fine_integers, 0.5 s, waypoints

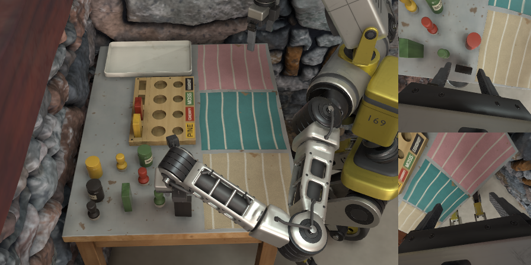R 345 -61 197, 0 0 -100, 0 -100 0, 110. L 262 487 98, 18 -29 -94, -86 -51 0, 61. Base. Camera -120 994 1004, 37 -57 -74, -84 -54 0
34472,-6057,19658,-31398,38,4,11000,26185,48690,9799,25518,-14509,4505,6128,0,0,0

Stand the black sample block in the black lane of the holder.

34472,-6054,19655,-31398,37,6,11000,26211,48521,4244,25520,-14506,4505,6128,28,2,1
